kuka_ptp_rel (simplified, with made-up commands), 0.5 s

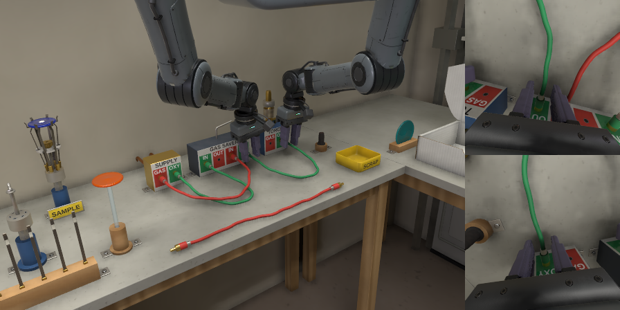R joints 10 3 2 70 -25 -74 10, 491 -231 825, 8 8 -99, -21 98 6, 32. L joints 20 -9 -40 54 -15 -65 68, 458 -79 825, 13 -11 -99, -21 97 -14, 32. Torso joints 610. Base. Camera -631 362 1349, 86 -30 -41, -35 -93 -6

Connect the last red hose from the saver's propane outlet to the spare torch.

R: PTP_REL {A1 -10.22, A2 -2.47, A3 0.08, A4 18.47, A5 5.86, A6 -8.07, A7 10.06}
L: PTP_REL {A1 -11.68, A2 8.33, A3 -1.45, A4 25.36, A5 6.38, A6 -12.98, A7 8.64}
